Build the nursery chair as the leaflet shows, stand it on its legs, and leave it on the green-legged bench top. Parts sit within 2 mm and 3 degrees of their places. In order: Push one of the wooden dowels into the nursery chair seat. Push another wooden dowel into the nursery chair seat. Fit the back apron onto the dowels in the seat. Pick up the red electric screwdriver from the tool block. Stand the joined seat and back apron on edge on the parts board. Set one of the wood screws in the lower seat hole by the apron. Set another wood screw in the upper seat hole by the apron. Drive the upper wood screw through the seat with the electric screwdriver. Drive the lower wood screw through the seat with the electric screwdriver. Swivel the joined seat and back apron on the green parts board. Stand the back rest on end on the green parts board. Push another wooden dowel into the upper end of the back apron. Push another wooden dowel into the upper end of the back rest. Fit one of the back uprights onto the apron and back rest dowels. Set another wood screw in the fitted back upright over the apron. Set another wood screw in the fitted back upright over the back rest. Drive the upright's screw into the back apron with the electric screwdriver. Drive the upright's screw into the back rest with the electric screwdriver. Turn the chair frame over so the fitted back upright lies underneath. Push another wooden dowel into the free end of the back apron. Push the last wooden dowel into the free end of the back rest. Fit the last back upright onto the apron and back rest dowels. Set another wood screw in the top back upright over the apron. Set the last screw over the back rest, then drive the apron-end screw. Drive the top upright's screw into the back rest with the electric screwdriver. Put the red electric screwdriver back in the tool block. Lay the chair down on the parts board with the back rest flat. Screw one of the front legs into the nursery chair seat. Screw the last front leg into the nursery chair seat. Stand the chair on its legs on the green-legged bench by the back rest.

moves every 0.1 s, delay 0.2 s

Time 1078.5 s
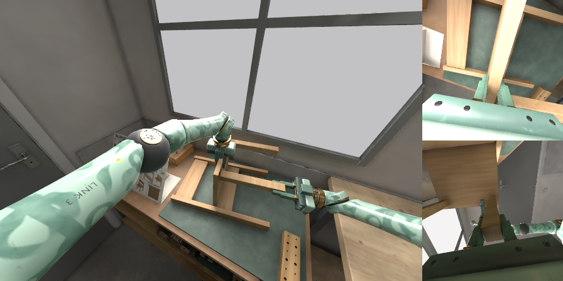C536 R558619333404500527474524406032e622574263 L509619364501600503596500472020e466548307 E503536

R500499499556500482500
R500500499556500483500
R500500499557500483500
R499500499556500483500
R499500499556500483500e499506495
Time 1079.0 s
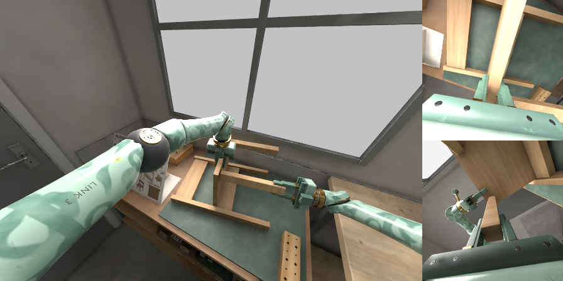C536 R558619333404501527494597475032e622578260 L509618364501600503596500472020e466547307 E503536

R499501499556500483500
R499501499557500483500
R499501499553500484528
R499500499534500489500
hold
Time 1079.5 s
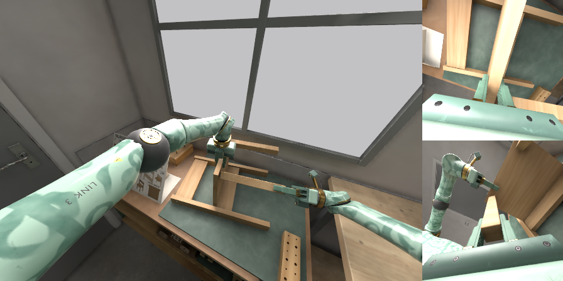C536 R558619334404501527520569569032e621582257 L509618364501600503596500472020e466547307 E503536

hold
R500501500
hold
hold
hold
